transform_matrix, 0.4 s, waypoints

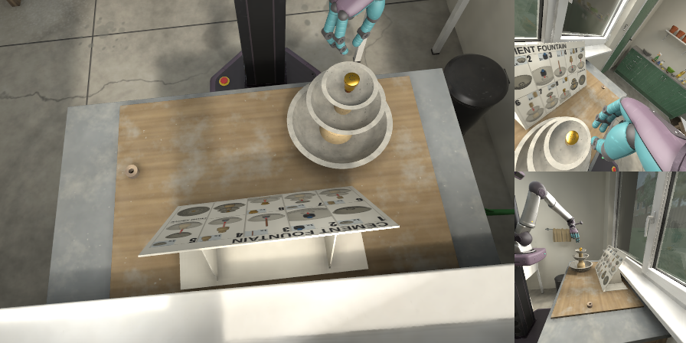R 436 172 317, 12 0 -99, 29 -96 4, 13, tips 15 33 124, 25 60 125, 6 61 125, -10 41 62, -22 39 56. Base. Camera 876 31 871, -34 -5 -94, 2 100 -6
matrix: 0.949 0.290 0.120 0.436 0.292 -0.956 -0.001 0.172 0.115 0.036 -0.993 0.317; gripper: 0.013; thumb: 0.015 0.033 0.124; index: 0.025 0.060 0.125; middle: 0.006 0.061 0.125; ring: -0.010 0.041 0.062; little: -0.022 0.039 0.056
base: 0.000 0.000 0.000

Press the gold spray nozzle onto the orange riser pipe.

matrix: 0.936 0.288 0.202 0.409 0.288 -0.957 0.033 0.159 0.203 0.027 -0.979 0.345; gripper: 0.050; thumb: 0.015 0.014 0.124; index: 0.024 0.079 0.126; middle: 0.006 0.080 0.125; ring: -0.010 0.041 0.065; little: -0.022 0.039 0.059
